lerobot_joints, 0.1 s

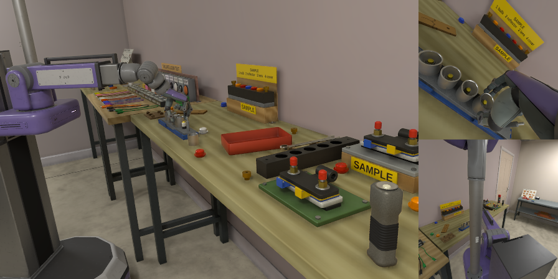R joints 6 89 57 25 -62 -46, 670 13 60, 0 -1 -100, 84 54 0, 41, tips 15 18 122, 24 74 123, 6 74 123, -7 29 64, -17 31 56. Torso joints 668. Base. Camera 1025 -1361 387, -17 94 -29, 99 15 -8
{"j1.pos": 6.4, "j2.pos": 89.4, "j3.pos": 56.7, "j4.pos": 25.4, "j5.pos": -61.6, "j6.pos": -46.0, "grip.pos": 44, "thumb_x.pos": 15.0, "thumb_y.pos": 18.1, "thumb_z.pos": 121.9, "index_x.pos": 23.9, "index_y.pos": 73.9, "index_z.pos": 122.9, "middle_x.pos": 6.1, "middle_y.pos": 74.5, "middle_z.pos": 123.5, "ring_x.pos": -7.4, "ring_y.pos": 28.7, "ring_z.pos": 64.2, "little_x.pos": -17.0, "little_y.pos": 31.1, "little_z.pos": 56.4, "t1.pos": 668.1, "forward.pos": 0.0, "left.pos": 0.0, "turn_left.pos": 0.0}

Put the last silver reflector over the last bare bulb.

{"j1.pos": 7.2, "j2.pos": 91.7, "j3.pos": 62.2, "j4.pos": 25.2, "j5.pos": -64.0, "j6.pos": -45.6, "grip.pos": 55, "thumb_x.pos": 15.0, "thumb_y.pos": 13.1, "thumb_z.pos": 121.9, "index_x.pos": 23.9, "index_y.pos": 80.9, "index_z.pos": 122.9, "middle_x.pos": 6.1, "middle_y.pos": 81.5, "middle_z.pos": 122.5, "ring_x.pos": -8.4, "ring_y.pos": 29.7, "ring_z.pos": 70.2, "little_x.pos": -18.0, "little_y.pos": 31.1, "little_z.pos": 61.4, "t1.pos": 668.1, "forward.pos": -0.1, "left.pos": 0.2, "turn_left.pos": 0.0}
